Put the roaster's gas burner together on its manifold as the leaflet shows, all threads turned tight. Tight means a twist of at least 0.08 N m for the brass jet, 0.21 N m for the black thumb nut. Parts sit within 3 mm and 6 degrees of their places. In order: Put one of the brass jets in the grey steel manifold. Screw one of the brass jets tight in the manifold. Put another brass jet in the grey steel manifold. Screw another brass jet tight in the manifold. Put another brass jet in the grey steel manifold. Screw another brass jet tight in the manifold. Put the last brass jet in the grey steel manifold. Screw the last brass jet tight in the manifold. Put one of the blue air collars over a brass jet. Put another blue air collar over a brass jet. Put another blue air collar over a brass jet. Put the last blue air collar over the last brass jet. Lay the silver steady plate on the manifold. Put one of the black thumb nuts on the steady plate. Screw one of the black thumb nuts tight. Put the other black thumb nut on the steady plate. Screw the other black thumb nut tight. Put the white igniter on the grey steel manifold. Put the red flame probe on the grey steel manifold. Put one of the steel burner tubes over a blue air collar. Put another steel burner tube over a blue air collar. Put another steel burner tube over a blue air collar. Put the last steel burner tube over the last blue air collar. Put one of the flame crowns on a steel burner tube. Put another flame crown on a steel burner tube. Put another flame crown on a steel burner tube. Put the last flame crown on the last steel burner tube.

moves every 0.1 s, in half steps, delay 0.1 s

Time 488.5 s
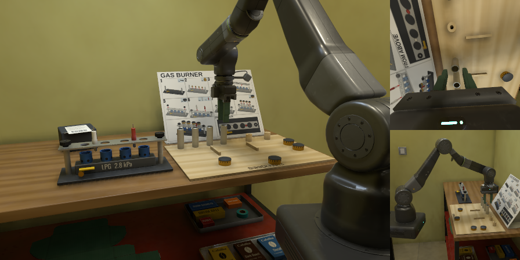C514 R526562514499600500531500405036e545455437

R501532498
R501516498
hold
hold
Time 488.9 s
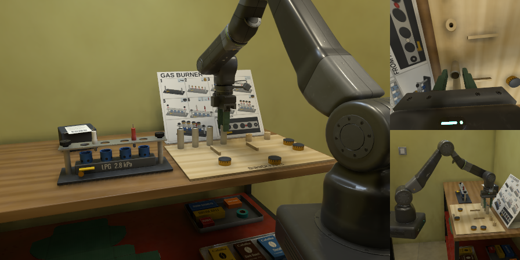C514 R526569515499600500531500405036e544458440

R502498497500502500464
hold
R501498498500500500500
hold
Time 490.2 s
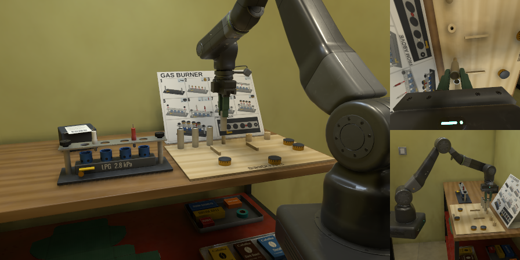C514 R525553514500600500530500405023e546452434

R463456472
R442464461
R427470451
R418476443
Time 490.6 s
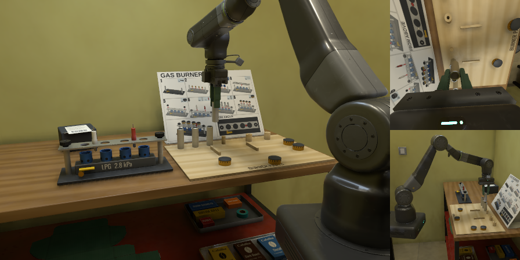C514 R515546508500600500530500405023e544449429

R416480442
R416482442
R416482442
R416480442
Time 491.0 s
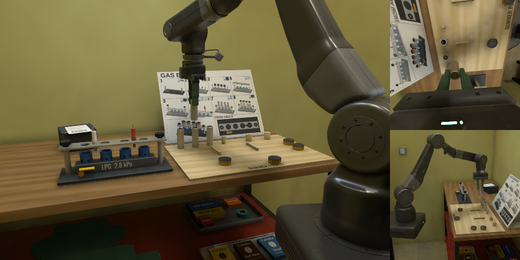C514 R496542495500600500530500405023e538447421

R418480443
R418480443
R416480442
R416480442
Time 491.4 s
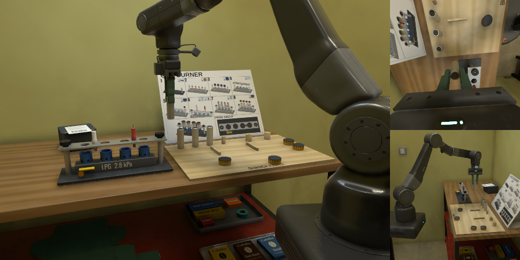C514 R475537481500600500530500405023e529447413

R416480442
R418482443
R418480443
R416480442
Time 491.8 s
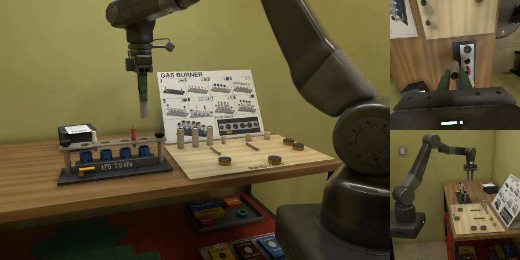C514 R456533469500600500530500405023e521450408

R416482442
R418482443
R419482444
R423488446
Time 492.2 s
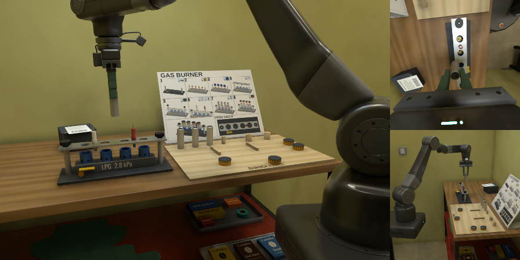C514 R440530458500600500530500405023e514453404

R428498449
R443510459
R461520473
R479524484
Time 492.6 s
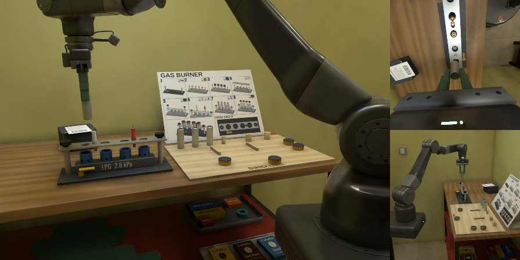C514 R424532448500600500530500405023e503461400

R493524493
R501512498500500500500
hold
R503498499
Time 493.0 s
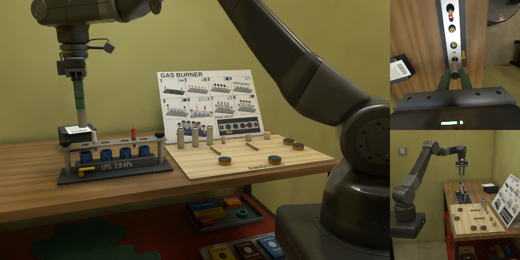C514 R423536447500600500530500405023e502463400

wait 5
R501516498
R501534498
R501544498
R501542498
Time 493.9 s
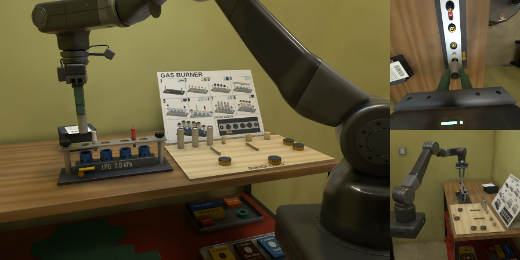C514 R423541447500600500530500405023e501463400

R503536499
R503528499
R503522499
R501518498
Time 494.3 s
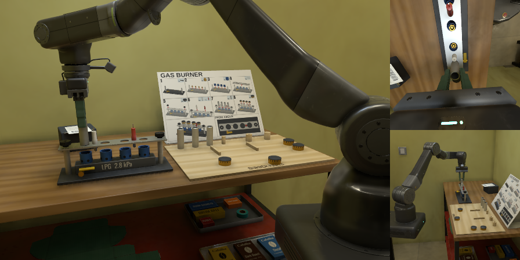C514 R423549447500600500530500405023e499466401

R501518498
R503518499
R503516499
R503512499
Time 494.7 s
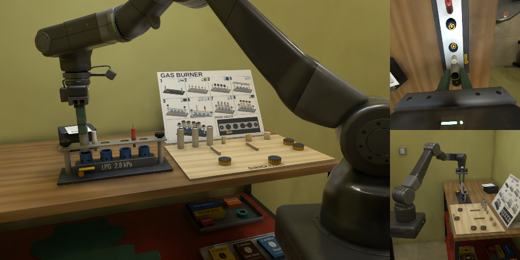C514 R423553447500600500530500405023e499467401

R501508498497500501500
R501506498496500500500
R503506499
R503506499498500499500
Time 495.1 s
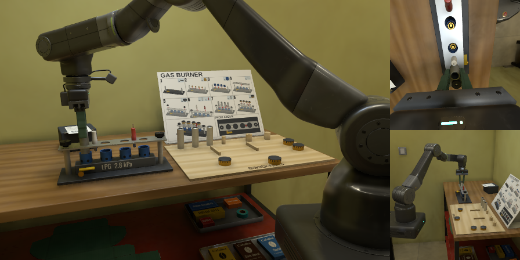C514 R423556447500600498530498405023e498468402

R502506497
R501504498
R503502499502500501500
R503500499505500503500
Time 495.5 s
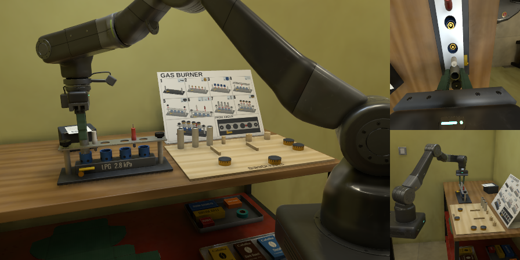C514 R423557447501600498530498405023e497469402

R502502501508500503500
R502500501506500502500
R501500498502500501500
R501500498498500499500
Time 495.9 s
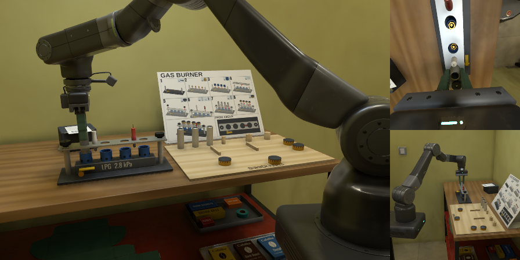C514 R423557447499600502530502405023e498467401

R501500498497500498500
hold
hold
R503502499499500502511
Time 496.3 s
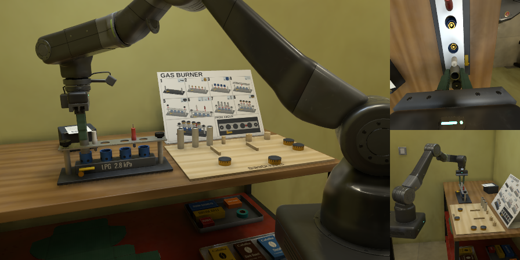C514 R423557447500600500530500405023e498468402

hold
R501502498500500500500
R501500498
hold
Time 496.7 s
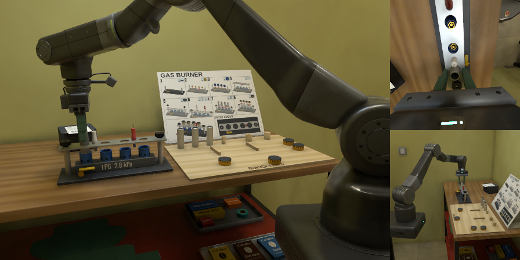C514 R422558447500600500530500405034e497468402

hold
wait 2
R506478499
R511458502
R525448506
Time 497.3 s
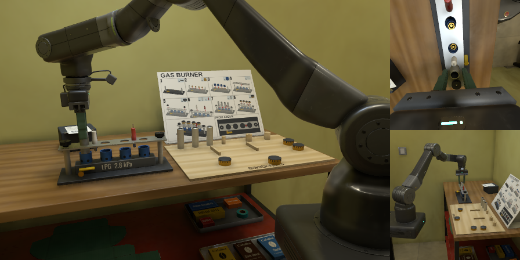C514 R423555447500600500530500405034e498467401

R542452512
R565464520
R584476525500500500503
R595488530
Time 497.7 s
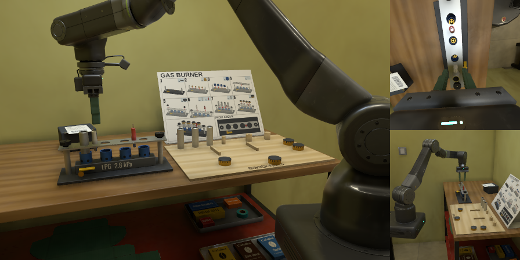C514 R434546451500600500530500405034e506459402

R600494533
R600498537
R597500541
R594502546
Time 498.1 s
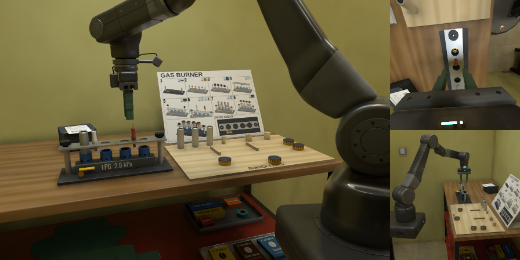C514 R455545459499600500530500405037e519450403

R591504551
R588504556
R585504561
R581506566
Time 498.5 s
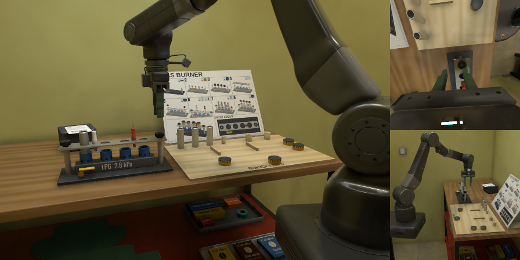C514 R475546471499600500530500405037e528445408

R579508569
R575508572
R573508575
R570508576
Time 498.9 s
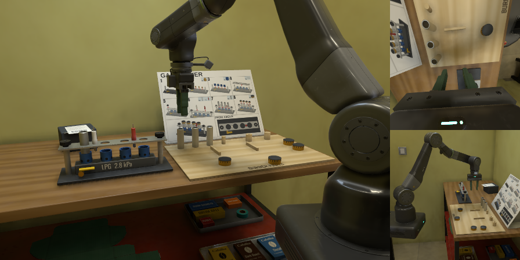C514 R491548486500600500530500405037e534446416

R570510573
R566514571
R561520565
R551528551
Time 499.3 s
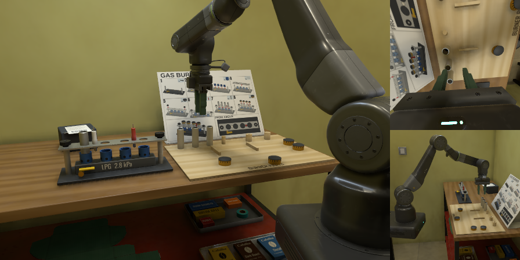C514 R506551503500600500530500405037e538450426

R539532536
R523532519
R509528508
R502516501
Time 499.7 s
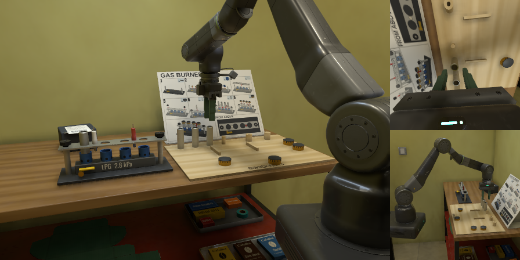C514 R513559510500600500530500405037e540454433

hold
R502498497
hold
hold
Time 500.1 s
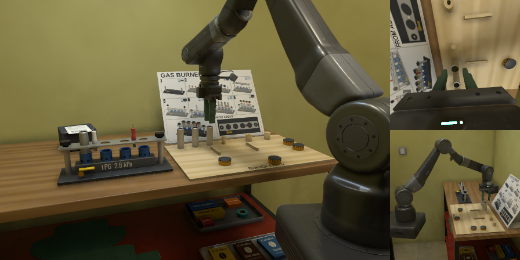C514 R513560510500600500530500405037e540455434

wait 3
R501518498
R501538498
R501542498
R501530498
R501516498
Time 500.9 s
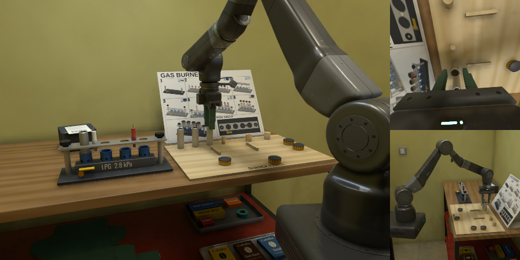C514 R513567510500600500530500405037e538458436

hold
hold
R503498499500500500463
hold
hold
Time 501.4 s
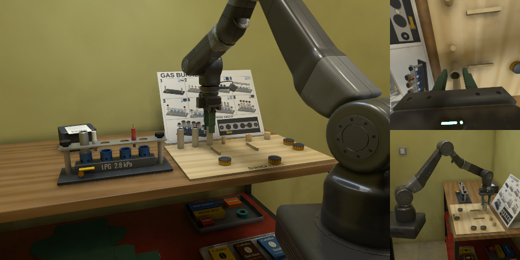C514 R513569510500600500530500405037e538459437

hold
hold
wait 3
R502478497
R502456497
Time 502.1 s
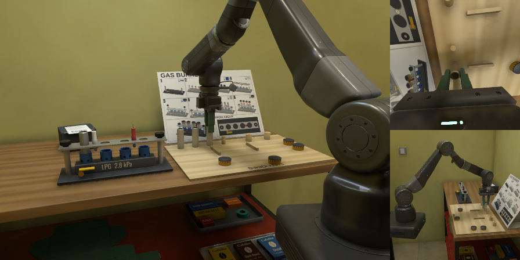C514 R513569510500600500530500405023e538459437

R501444498
R501444498
R498448492
R492452483
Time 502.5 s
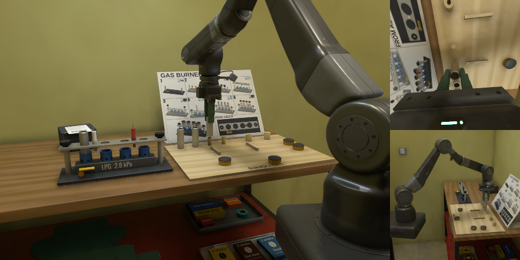C514 R513557510500600500530500405023e540454433

R476452463
R463448443
R450450430
R440454426
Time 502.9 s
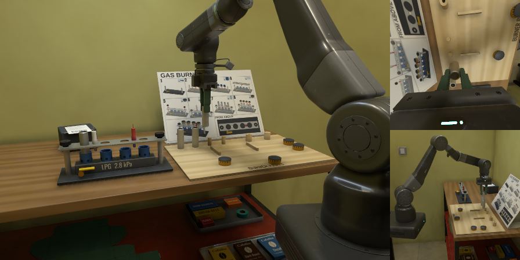C514 R507548503500600500530500405023e540449426

R432460428
R425464431
R420470435
R417472437
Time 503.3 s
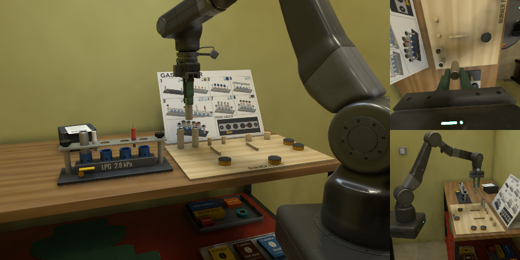C514 R492540487500600500530500405023e537444415

R417474437
R415476439
R414476441
R413478443
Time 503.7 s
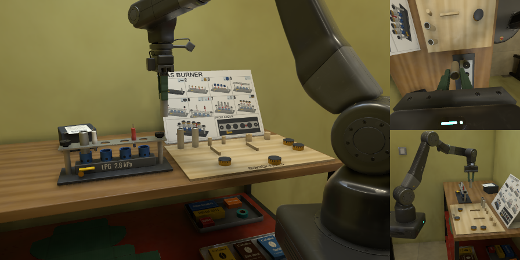C514 R473534474500600500530500405023e531444408

R413478443
R413480443
R416486446
R422494451
